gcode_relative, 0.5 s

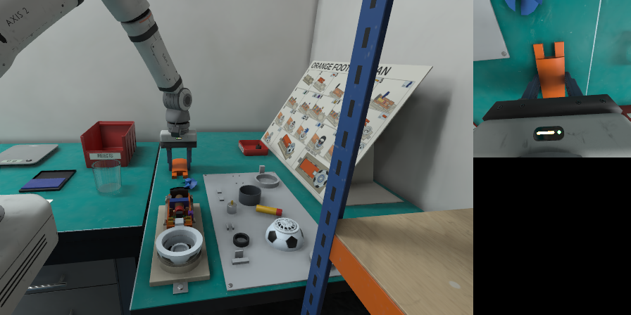R 485 -351 10, 0 0 -100, 0 100 0, 48. Base. Camera -334 -360 359, 91 -20 -36, -20 -98 5

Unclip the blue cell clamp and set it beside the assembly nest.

G91 G1 X-1.7 Y-0.1 Z25.2 A0.0 B0.0 C0.0 S63.0
